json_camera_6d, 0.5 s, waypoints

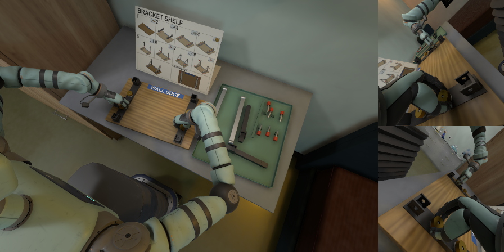R -28 5 860, 6 38 92, -94 -30 18, 21, tips 13 22 104, 20 56 105, 5 56 104. L -323 -93 919, 5 37 93, -99 -6 8, 20, tips 13 -22 105, 20 -55 106, 5 -55 105. Base. Camera 833, -5 -38 -92
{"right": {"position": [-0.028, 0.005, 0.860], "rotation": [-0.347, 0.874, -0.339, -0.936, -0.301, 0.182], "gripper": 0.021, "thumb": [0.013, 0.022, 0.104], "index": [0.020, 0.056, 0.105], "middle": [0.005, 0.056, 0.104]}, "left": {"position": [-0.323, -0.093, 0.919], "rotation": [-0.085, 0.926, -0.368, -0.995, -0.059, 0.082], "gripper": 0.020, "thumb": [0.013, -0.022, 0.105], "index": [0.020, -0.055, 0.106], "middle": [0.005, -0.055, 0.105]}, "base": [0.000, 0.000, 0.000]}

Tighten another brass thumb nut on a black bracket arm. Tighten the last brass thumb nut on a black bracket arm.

{"right": {"position": [-0.028, 0.005, 0.861], "rotation": [-0.698, 0.676, -0.237, -0.714, -0.631, 0.303], "gripper": 0.003, "thumb": [0.015, 0.042, 0.098], "index": [0.019, 0.045, 0.102], "middle": [0.005, 0.049, 0.102]}, "left": {"position": [-0.323, -0.093, 0.920], "rotation": [-0.475, 0.824, -0.309, -0.879, -0.425, 0.217], "gripper": 0.004, "thumb": [0.015, -0.040, 0.100], "index": [0.019, -0.045, 0.103], "middle": [0.005, -0.047, 0.102]}, "base": [0.000, 0.000, 0.000]}
